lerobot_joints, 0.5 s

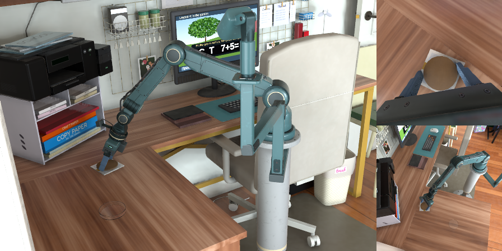R joints -5 62 83 0 8 0, 640 56 22, 45 4 -89, 9 -100 0, 83. Camera -127 1461 851, 26 -88 -41, -96 -27 -5
{"j1.pos": -4.9, "j2.pos": 62.2, "j3.pos": 82.6, "j4.pos": -0.2, "j5.pos": 8.3, "j6.pos": 0.0, "grip.pos": 75}

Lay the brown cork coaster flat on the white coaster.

{"j1.pos": -4.9, "j2.pos": 62.2, "j3.pos": 82.6, "j4.pos": -0.2, "j5.pos": 8.2, "j6.pos": 0.0, "grip.pos": 100}
